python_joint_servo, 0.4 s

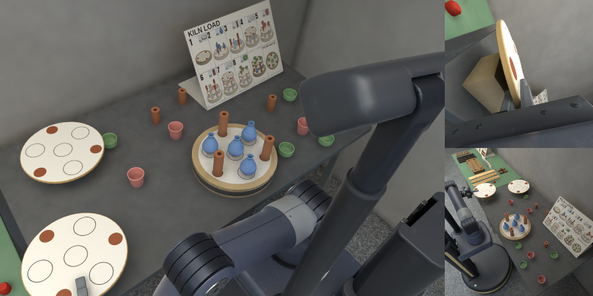R joints -91 72 60 -78 100 44, 261 511 103, 97 -25 -3, 3 -1 100, 8. Torso joints 426. Base. Camera -151 501 974, 48 -44 -75, -61 -79 7
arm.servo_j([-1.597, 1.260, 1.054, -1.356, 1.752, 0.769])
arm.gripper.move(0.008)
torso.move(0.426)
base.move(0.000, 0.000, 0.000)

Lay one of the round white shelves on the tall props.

arm.servo_j([-1.560, 1.067, 1.338, -1.313, 1.800, 0.868])
arm.gripper.move(0.000)
